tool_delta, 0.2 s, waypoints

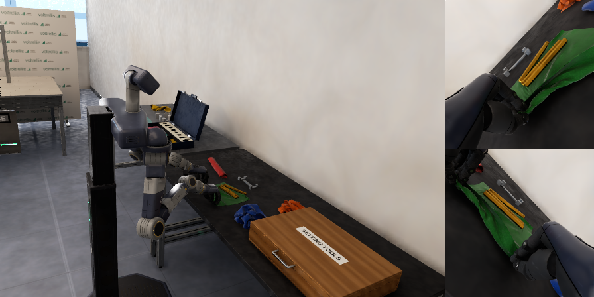R 21 920 1655, 30 94 18, 68 -34 65, 0, tips 12 44 124, 21 50 125, 4 53 125, -13 51 122, -28 52 109. L -34 922 1854, 29 94 17, -90 33 -29, 0, tips 15 -40 125, 21 -53 126, 4 -50 125, -13 -51 122, -28 -52 109. Base. Camera 1799, 3 35 94, 100 -8 0

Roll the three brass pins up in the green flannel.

R501494495501500500520t503483501i500515501m500512501r499518501l500516501 L499508493500501500522t500514499i500488499m501485500r500489500l500483500 B500500500
